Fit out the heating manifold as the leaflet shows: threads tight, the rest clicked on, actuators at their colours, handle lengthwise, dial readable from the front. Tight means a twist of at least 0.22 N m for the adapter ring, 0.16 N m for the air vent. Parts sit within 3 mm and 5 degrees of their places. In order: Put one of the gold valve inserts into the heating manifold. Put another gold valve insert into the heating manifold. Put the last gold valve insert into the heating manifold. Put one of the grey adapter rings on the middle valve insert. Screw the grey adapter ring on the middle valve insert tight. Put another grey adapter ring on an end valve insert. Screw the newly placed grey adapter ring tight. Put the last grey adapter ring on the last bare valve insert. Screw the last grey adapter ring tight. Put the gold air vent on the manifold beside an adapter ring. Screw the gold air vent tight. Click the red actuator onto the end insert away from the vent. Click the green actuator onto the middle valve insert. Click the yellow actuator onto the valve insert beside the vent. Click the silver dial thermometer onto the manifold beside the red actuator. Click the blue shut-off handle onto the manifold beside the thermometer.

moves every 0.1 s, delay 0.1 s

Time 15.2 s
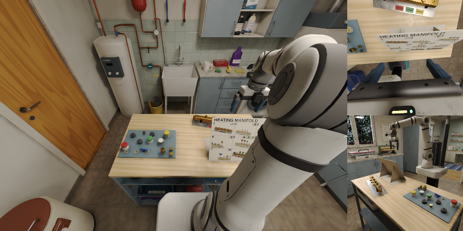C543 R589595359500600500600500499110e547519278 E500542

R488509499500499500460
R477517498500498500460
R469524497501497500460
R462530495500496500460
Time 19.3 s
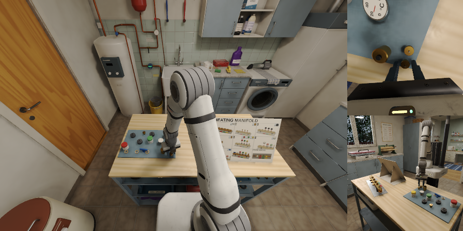C543 R497683351500600500594500534028e512538317 E500542

hold
hold
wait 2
R500493500
R501484501
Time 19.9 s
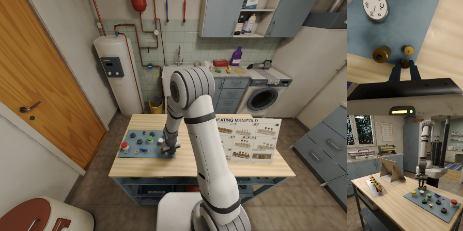C543 R497683351500600500594500534022e512538317 E500542

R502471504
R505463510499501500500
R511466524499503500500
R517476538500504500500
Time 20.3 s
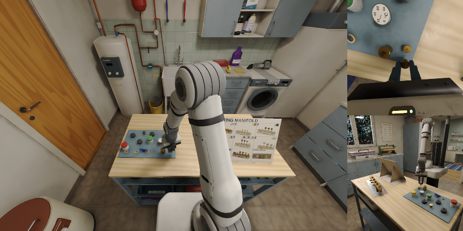C543 R498672353500600500594500533022e516532310 E500542

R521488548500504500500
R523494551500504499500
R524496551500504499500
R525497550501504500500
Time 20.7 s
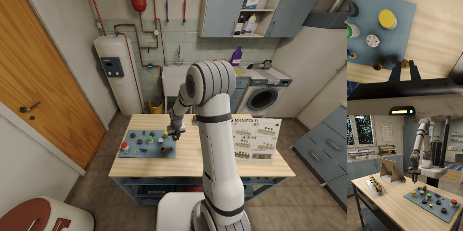C543 R506665371500600499596500528010e522534315 E500542

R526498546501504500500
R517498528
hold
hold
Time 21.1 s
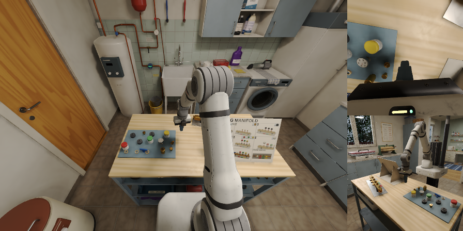C543 R516664389500600499597500523000e527539323 E500542

R497501498502504500540
R495503497503510501500
R489505492506519501500
R485507488508527500500
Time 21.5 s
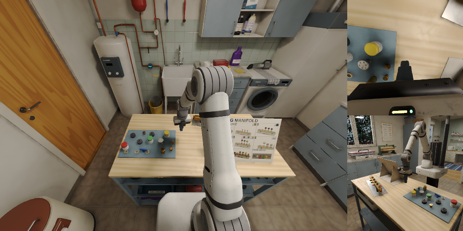C543 R515665388499600502599500516000e527539323 E500542

R483509485509531499500
R483509486509532499500
R484508486509532498500
R485508486508531497500
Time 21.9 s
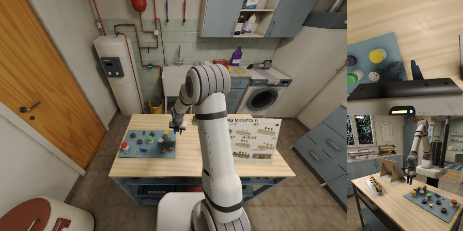C543 R508668383504599514597500474034e522537319 E500542

R485509486508530496500
R486510486508530495500
R486512485507531495500
R489512488505525496500
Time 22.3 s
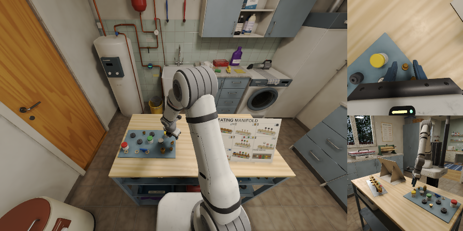C543 R502672377518596521577500436040e513538317 E500542

R493511492503516497500
R497506496502508498500
hold
hold
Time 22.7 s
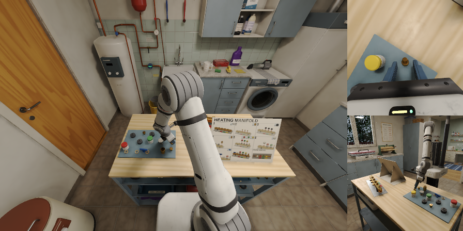C543 R498676373528594520558500418040e506542319 E500542

R501500500
hold
R500502501
R500505502500499500500
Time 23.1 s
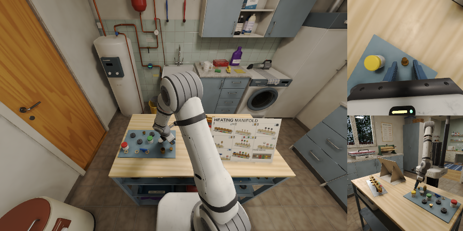C543 R498676373528594520557500418040e506542319 E500542

R500512502
R500520501
R500520500
R500515500
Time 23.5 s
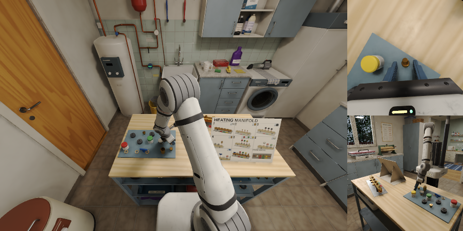C543 R498681374528594520558500418040e504545322 E500542

R500507499
R500503499
hold
R501500500500500500460
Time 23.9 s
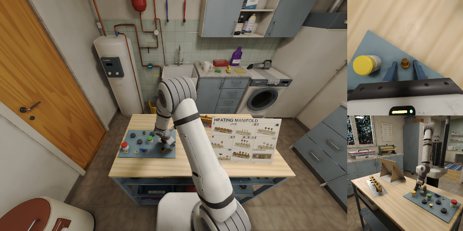C543 R498686374528594520558500418040e503547324 E500542

hold
hold
hold
hold
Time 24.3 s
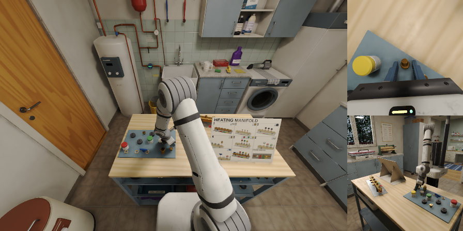C543 R499686374528594520558500418030e503547324 E500542

hold
hold
hold
R500493500
R501488500498499502500
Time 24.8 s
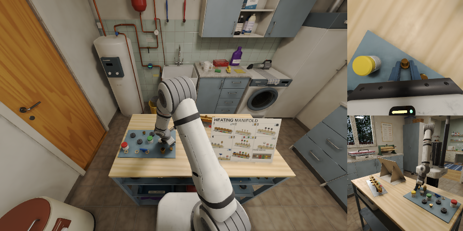C543 R499686374528594520558500418022e503547324 E500542

R504488503494498507500
R508491506490497513500
R511495509487496516500
R511498509486495517500
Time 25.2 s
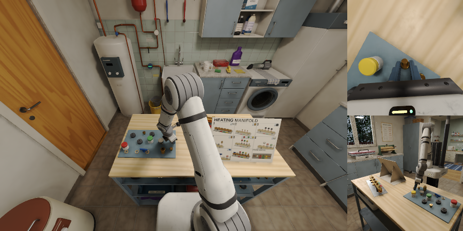C543 R500681375518597513560500420022e509544323 E500542

R510500509485494518500
R511500509485494519500
R512500510484494519500
R512499510483494519500
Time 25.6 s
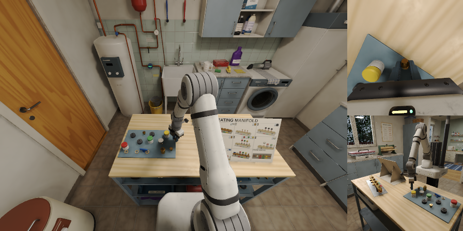C543 R505681379493599493566499425022e522546330 E500542

R512499509482494519500
R513498509482495519500
R514499509482495518500
R514501509481494517500
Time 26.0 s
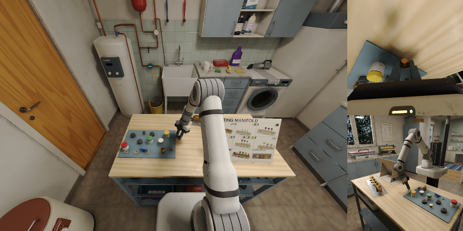C543 R511680383468589467572500430022e533557341 E500542

R513506508482495515500
R512512507485496512500
R508515503490497508500
R503514501496498504516
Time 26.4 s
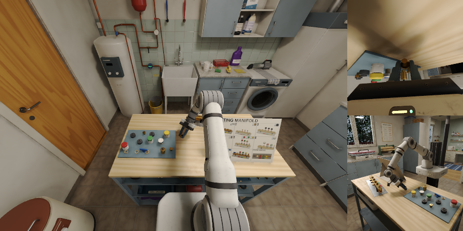C543 R516683386453569445576500435022e541577352 E500542

R500509499
hold
hold
R500500500
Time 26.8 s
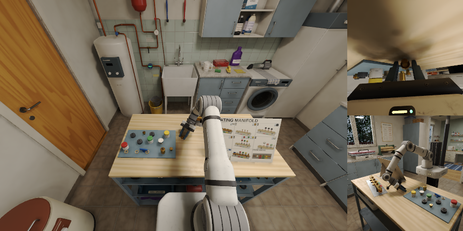C543 R517687387452565441577501437038e542583355 E500542

hold
hold
R500492500
R500485500501500499503
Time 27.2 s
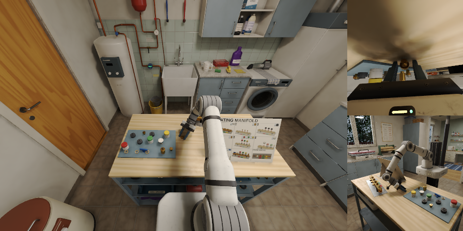C543 R517687387452565441577501437038e542583355 E500542

R500480499505501495500
R499481499511501491500
R499487499517500486500
R499495499520500483500
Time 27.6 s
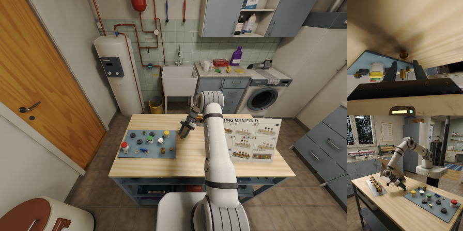C543 R517680387456573447577500436041e541572350 E500542

R499499500521500482500
R500500500522500482500
R501500500522500482500
R501499500521501482500
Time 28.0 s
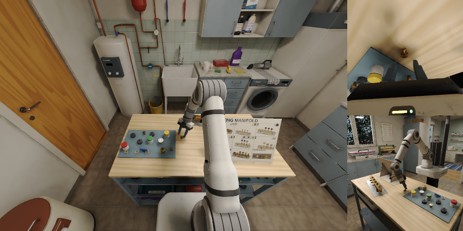C543 R517679387477593472577500436041e533555340 E500542

R501499501521501482500
R501498501521500482500
R500497501520500484500
R500497501517500486500
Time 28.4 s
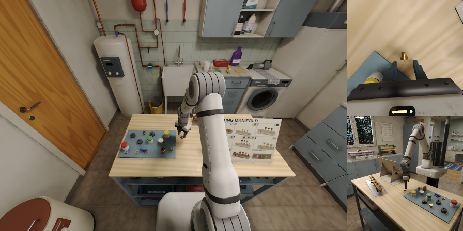C543 R517679387503600502576499435041e525545330 E500542

R500498501515500487500
R500499501515500488500
R500500501515501488500
R500502501513501490500
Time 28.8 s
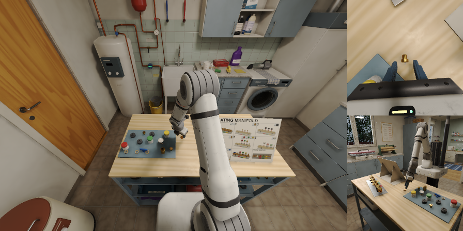C543 R517678387522594525577499436041e518543325 E500542

R500504501510500492500
R500504501506500496500
hold
hold
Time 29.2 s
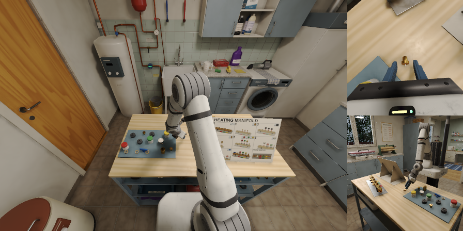C543 R517679387532587538576500435041e513545326 E500542

hold
R500503500
R500506500
R500513500
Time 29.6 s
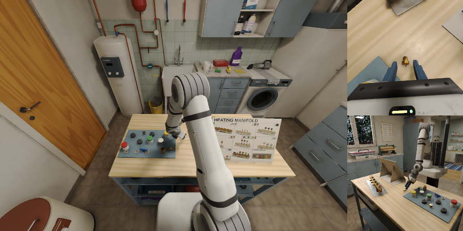C543 R517680387532587538576500435041e513545326 E500542

R500517500
R500516500
R500511500
R500505500
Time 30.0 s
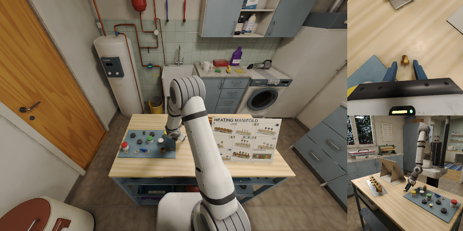C543 R517687387532587538576500435041e511549330 E500542

hold
hold
R500500500500500500460
hold
hold
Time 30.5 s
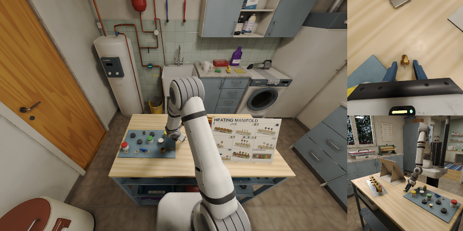C543 R517688387532587538576500435037e511550331 E500542

hold
hold
hold
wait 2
R500492500
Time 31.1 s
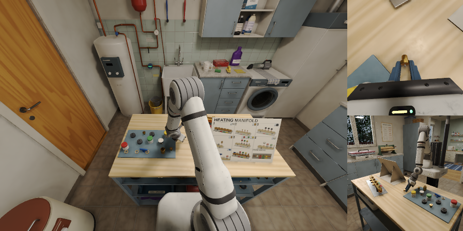C543 R517688387532587538576500435022e511550331 E500542

R502486501499498500500
R509485505496493503500
R516488510492488505500
R519489512490485506500
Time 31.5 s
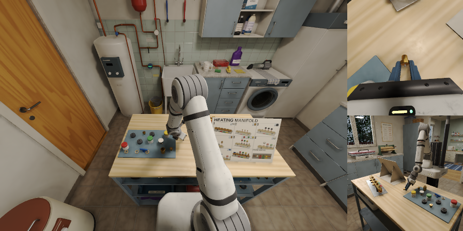C543 R518683388529588537579500439022e515547329 E500542

R517490511491485505500
R515492509492487504500
R514494509493488503500
R514495509493488503500
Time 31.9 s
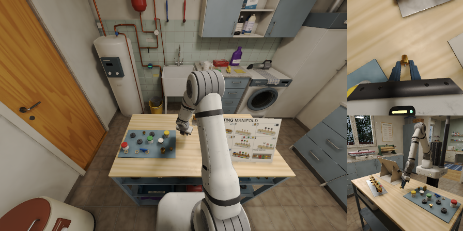C543 R526679393515594530590499456022e525544328 E500542

R514494509492488503500
R516494509491486503500
R520493511488483503500
R524491514486479503500
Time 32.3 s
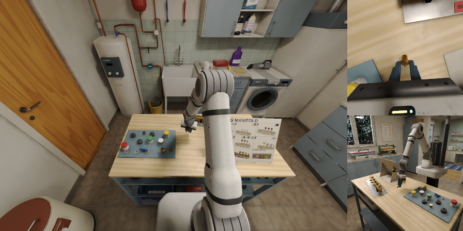C543 R532677397507598521596500472022e532544329 E500542

R529489516484476502500
R535488518481472500500
R541487520479470497500
R544486522478469495500
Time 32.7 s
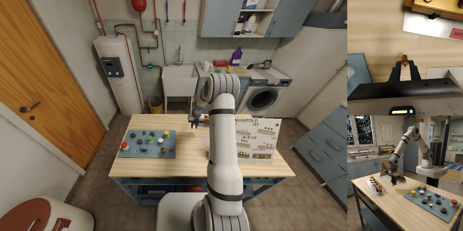C543 R544673403500600498600500506022e541550336 E500542

R545485522479469492500
R546484523480469490500
R547484524481469487500
R548484525483468485500
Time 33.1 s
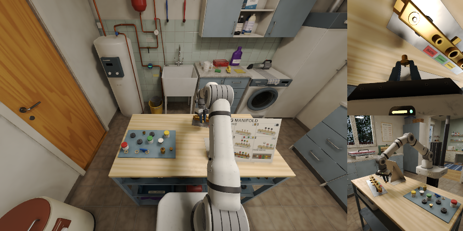C543 R563666413516594471587500549022e546567347 E500542

R547485525485469483500
R544486524487471482500
R537491522490476484500
R525497516494483489500
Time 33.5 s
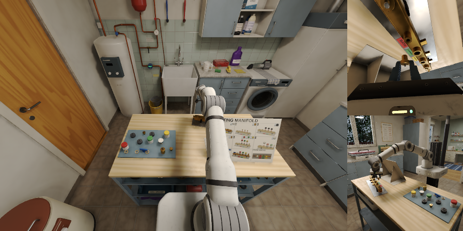C543 R583660423549580465558500582022e546584355 E500542

R514501509497490493500
hold
hold
R500500501501499500500
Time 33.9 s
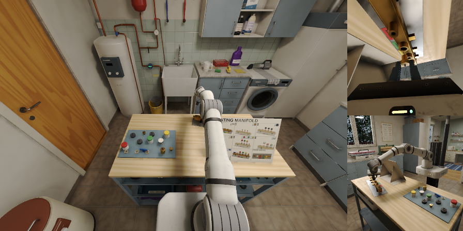C543 R590660427563571469544500590022e546589357 E500542

R500500500
hold
hold
R499505500
